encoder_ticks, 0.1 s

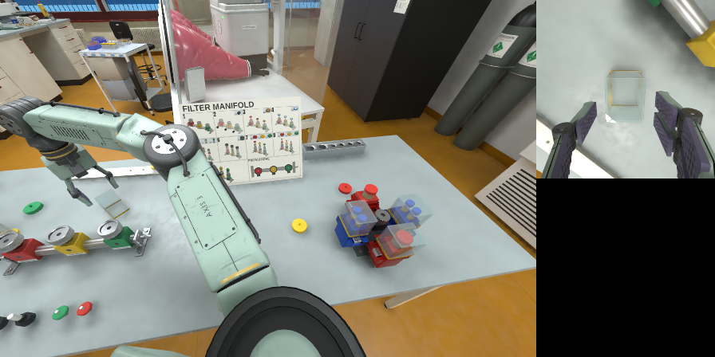R joints -38 103 -94 54 103 -94 29, 506 602 98, 0 0 -100, -89 45 0, 67. Torso joints 616. Base. Head 11 46. Camera 235 16 547, 68 14 -72, 20 -98 0
1619,3217,973,2663,3222,979,2373,67,616,0,0,2048,2179,2570

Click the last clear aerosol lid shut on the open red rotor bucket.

1628,3202,971,2679,3212,993,2384,67,616,0,0,2048,2178,2570
